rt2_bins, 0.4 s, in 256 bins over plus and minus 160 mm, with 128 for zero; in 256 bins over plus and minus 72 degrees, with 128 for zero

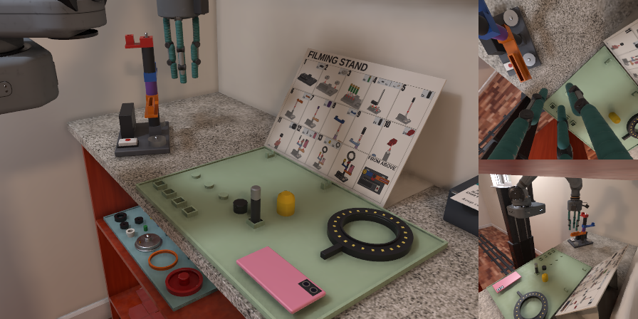R 491 132 1120, 2 0 -100, 100 -5 2, 43. Camera -2 -810 1386, 52 74 -43, 82 -57 -1

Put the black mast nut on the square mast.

0 110 53 94 128 128 160 170
